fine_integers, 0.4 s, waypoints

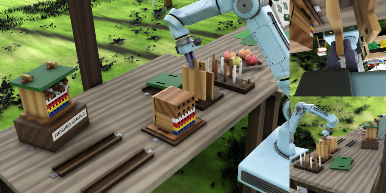R 524 29 197, -42 1 -91, -1 -100 0, 12. Base. Camera -293 1087 771, 64 -61 -47, -71 -70 -8
52402,2915,19707,-30618,97,6792,1161,0,0,0

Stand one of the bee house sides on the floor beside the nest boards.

47245,8657,30165,-30679,-25,6875,0,4,0,-1
